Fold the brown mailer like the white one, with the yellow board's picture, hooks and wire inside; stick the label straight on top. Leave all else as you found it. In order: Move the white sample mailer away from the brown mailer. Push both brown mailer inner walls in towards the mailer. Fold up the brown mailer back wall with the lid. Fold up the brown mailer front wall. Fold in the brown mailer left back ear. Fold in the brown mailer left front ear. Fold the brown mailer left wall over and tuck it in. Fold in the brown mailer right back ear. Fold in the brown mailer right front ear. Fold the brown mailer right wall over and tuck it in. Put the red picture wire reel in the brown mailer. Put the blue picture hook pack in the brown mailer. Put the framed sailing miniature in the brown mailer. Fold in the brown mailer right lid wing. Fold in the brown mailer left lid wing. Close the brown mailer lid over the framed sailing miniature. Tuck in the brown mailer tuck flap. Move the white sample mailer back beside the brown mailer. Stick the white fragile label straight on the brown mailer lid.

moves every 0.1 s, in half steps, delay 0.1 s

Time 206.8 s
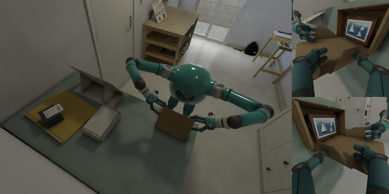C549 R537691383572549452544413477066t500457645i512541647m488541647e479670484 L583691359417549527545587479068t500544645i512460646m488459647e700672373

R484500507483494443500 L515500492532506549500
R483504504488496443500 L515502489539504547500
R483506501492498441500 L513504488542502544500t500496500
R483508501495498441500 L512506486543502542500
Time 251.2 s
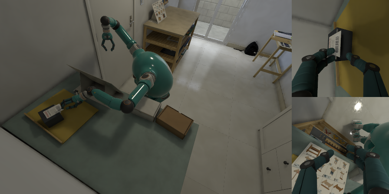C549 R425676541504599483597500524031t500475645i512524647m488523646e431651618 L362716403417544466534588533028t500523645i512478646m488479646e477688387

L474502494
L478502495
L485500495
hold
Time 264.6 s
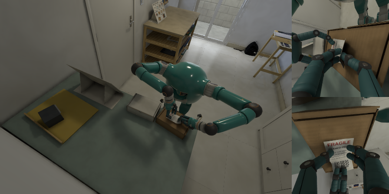C549 R561716393531594489559490580031t500475645i512524647m488523646e493661454 L575712381453562563558575470000t500507645i512496646m488494646e672662370

R503516500 L496496502t500502500i500498500m500497500
R502516501 Lt500503500i500497500m500496500
Rt500498502 L497498500t500504500i500496500m500495500
Rt500497502 L497496500t500514500i500486500m500488500
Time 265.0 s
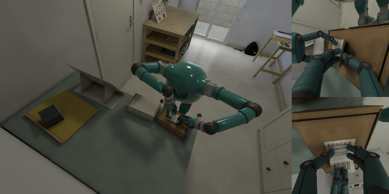C549 R561717392531594487560491580029t500477644i512524647m488523646e492662454 L574712381453562563559575470000t500509645i512494646m488491646e671662370

Rt500496502 L497496500t500519500i500484500m500486501
Rt500495502 L497498500t500519500i500486500
L496498502t500514499
Rt500494503 L496496502
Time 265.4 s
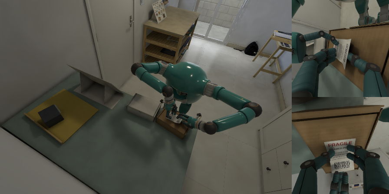C549 R561717392531594487560491580029t500478644i512524647m488523646e492662454 L574711381453562563558575470031t500526645i512479646m488479647e671662370

L499496502t500504500m500499500
Rt500493503 L499498502t500501501
R502514501 Lt500498501
L500500500t500497501
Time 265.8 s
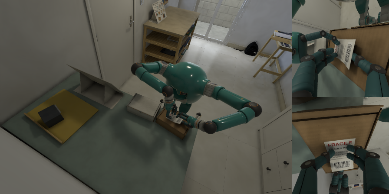C549 R562716392531594487560492580029t500477645i512524647m488523646e492662455 L573710382453562563558575470041t500534645i512476647m488476647e671662370

Rt500492502 Lt500496501
Lt500496501
Lt500496500
Rt500492502 Lt500497500
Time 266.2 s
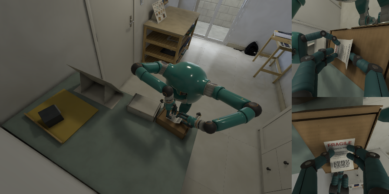C549 R562716393531594487560491580030t500476645i512524647m488523646e492662455 L573710382453562563558575470036t500529646i512476647m488476647e671662370

Lt500497500
Rt500492503 L498502496
Rt500491503
hold
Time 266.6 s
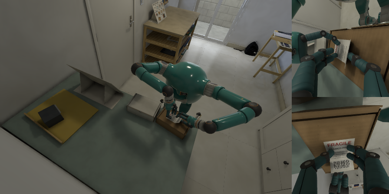C549 R562716393531594487560491580030t500476645i512524647m488523646e492662455 L573710382453562563558575470033t500526646i512476647m488476647e670662370

hold
L509502489
Rt500491502 L520502483t500499499
L525500480
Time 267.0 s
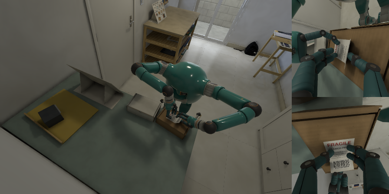C549 R562716393531594487560491580031t500475646i512524647m488523646e492661455 L574710381453562563559575470034t500526646i512476647m488476647e671662370

L527498481
L528498479
L529496478497496500500
Rt500494501 L537490479482480503500t500497498e568520529
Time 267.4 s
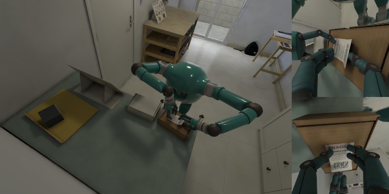C549 R562716392532594487559492580033t500473646i512524647m488523646e493662454 L578711378452561563558576470034t500527646i512476647m488476647e674663371

Re500500500 L541486480468464507500e597534546
L531486485475472505500e574528537
Rt500495501 L514492493489488501500
Rt500497501
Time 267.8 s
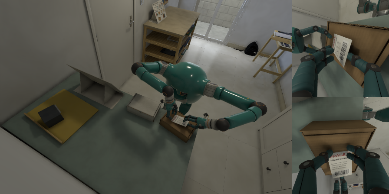C549 R562716392531594487559492580035t500471646i512524647m488523646e493661455 L585709374440567543560574469031t500524644i512476647m488476647e689669378

Rt500498501
Lt500501501
Rt500498502 L498500499
L497502497500502500500t500502501
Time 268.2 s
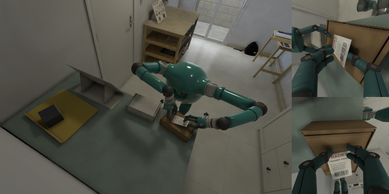C549 R562716392531594487559492580034t500473645i512524647m488523646e493661455 L585709374440568542561573469031t500524644i512476647m488476647e689669378

Rt500499502 L497502495500506500500
Rt500499501 L495504493500510500500
L494504492500510500500
L494504492500510500500
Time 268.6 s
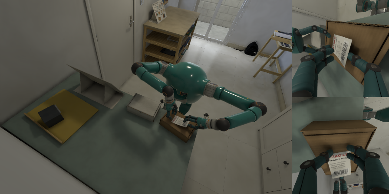C549 R562716392531594486559492580033t500473646i512524647m488523646e493661455 L584709373442568544560573466033t500526645i512476647m488476647e687668377

Rt500499501 L494502492500510500500
L494502495500508500500
hold
Rt500499500
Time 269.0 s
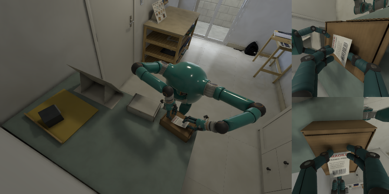C549 R562716392531594486559492580032t500474646i512524647m488523646e493661455 L583710372445568548557573463033t500526645i512476647m488476647e684667375

Rt500499500
Rt500500501
Rt500500501 L498500499t500504501i500498500m500497500
L497498500
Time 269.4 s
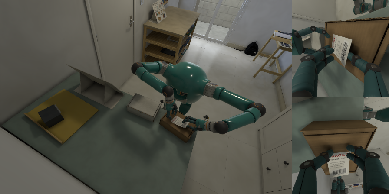C549 R562716392531594486559492580032t500474646i512524647m488523646e493661455 L583710372445568548557573462033t500526645i512476647m488476647e684667374

L497496500t500507500i500496500m500495500
Rt500501500 L496496502
L496496502t500507499i500495500m500495500
L496496502
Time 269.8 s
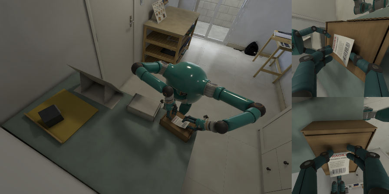C549 R562716392531594486559492580032t500474646i512524647m488523646e493661455 L582709372445568548557573462043t500532646i512473647m488472647e683667374

L496496502t500506500i500495500m500496500
L496496502t500504500
L496496502t500505500i500495500m500495500
L496498502
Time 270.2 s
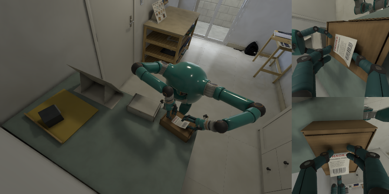C549 R562716392531594486559492580032t500474646i512524647m488523646e493661455 L582708372445568548557573462054t500538645i512468647m488468647e683667374

L496498502
Rt500501500
Lt500499500
hold
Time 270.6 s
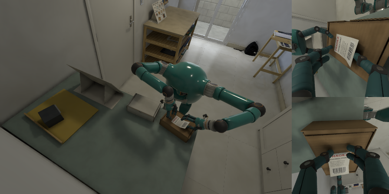C549 R562716392531594486559492580032t500475645i512524647m488523646e493661455 L581708373445568548557573462061t500542645i512464647m488464647e683667374

Lt500498500
R498506506506504500500 Lt500498500
R499492504506508500500 Lt500497500
R516484487503508500500t500501501
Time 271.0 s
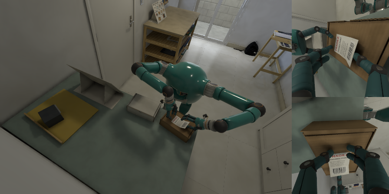C549 R562716392531594487560491580031t500475645i512524647m488523646e493661455 L581708373445568548557573462059t500540645i512464647m488464647e683667374

R545482457
R549496452 Lt500498500
R527510471t500499499
R508518491500502500500
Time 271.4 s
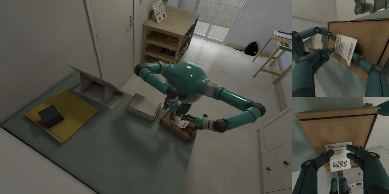C549 R569714386531594487562490578031t500476646i512524647m488523646e500660448 L581708373445568548557573462057t500538645i512464647m488464647e683667374

R501520498
R503516500 L503500497
Rt500499501 L508502494
L511502491
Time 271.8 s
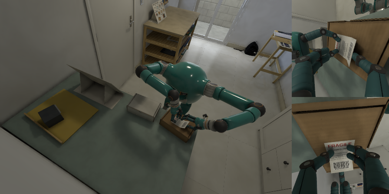C549 R570717384530594486563491577030t500476644i512524647m488523646e501661447 L581708372445568548557573462056t500537645i512464647m488464647e683667374

L511500491
L511500491t500501500
Lt500502500
R499512502t500497502
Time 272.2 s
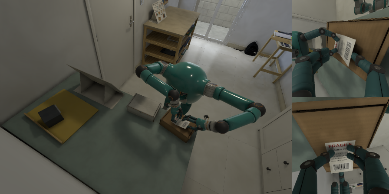C549 R570717384530594486563491577030t500477645i512524647m488523646e501661447 L583708371445568548557573462055t500536646i512464647m488464647e683667374

Lt500502500
Rt500496502 Lt500501500
Lt500499500
Rt500495502 L501500498t500499500
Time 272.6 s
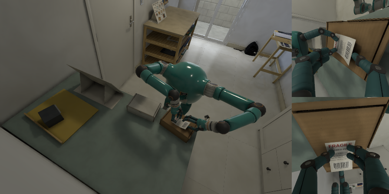C549 R570716384530594486563492577029t500477645i512524647m488523646e501661447 L584708371445568548557573462057t500538646i512464647m488464647e684667375

L508500494
L515500486
Rt500494502 L517502483
L516502487
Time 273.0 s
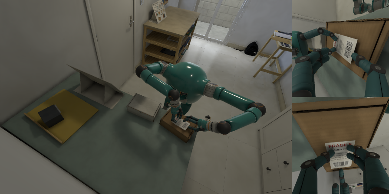C549 R570716384530594486563492577030t500477645i512524647m488523646e501660447 L585708369445568548557573462056t500537646i512464647m488464647e685668375

Rt500494502 L509500492
L504500495
Rt500493502
hold
